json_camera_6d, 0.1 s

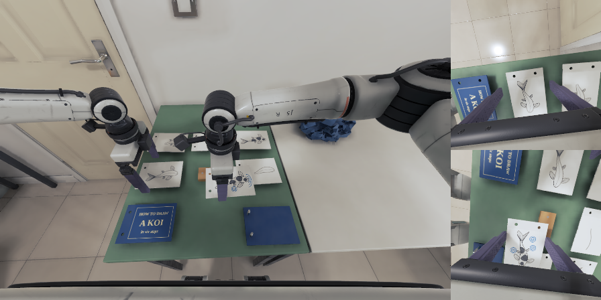R -13 93 498, -1 63 78, -7 -77 63, 104. L -254 71 544, -1 65 76, -6 -76 64, 128. Base. Head 0 50. Camera 509, 0 -64 -77
{"right": {"position": [-0.013, 0.093, 0.498], "rotation": [-0.997, 0.050, -0.058, -0.075, -0.774, 0.628], "gripper": 0.104}, "left": {"position": [-0.254, 0.071, 0.544], "rotation": [-0.998, 0.042, -0.042, -0.059, -0.762, 0.645], "gripper": 0.128}, "base": [0.000, 0.000, 0.000], "head": [0.001, 0.873]}

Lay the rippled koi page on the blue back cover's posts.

{"right": {"position": [0.029, 0.120, 0.479], "rotation": [-0.998, 0.044, -0.042, -0.061, -0.769, 0.636], "gripper": 0.093}, "left": {"position": [-0.254, 0.070, 0.545], "rotation": [-0.998, 0.043, -0.043, -0.060, -0.768, 0.638], "gripper": 0.128}, "base": [0.000, 0.000, 0.000], "head": [0.000, 0.873]}
